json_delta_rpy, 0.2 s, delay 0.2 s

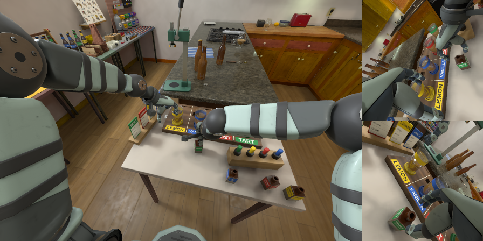R 502 18 101, 0 0 -100, 98 22 0, 50, tips 13 8 105, 20 70 105, 5 71 105, -9 34 56. L 520 165 188, 0 0 -100, -77 64 0, 69, tips 13 2 105, 20 -80 105, 6 -80 105, -8 -34 55. Base. Camera 134 19 579, 68 16 -71, 22 -98 0

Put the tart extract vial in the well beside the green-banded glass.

{"right": {"position": {"x": -0.4, "y": 0.0, "z": -3.3}}, "left": {"grip": 0.86}}
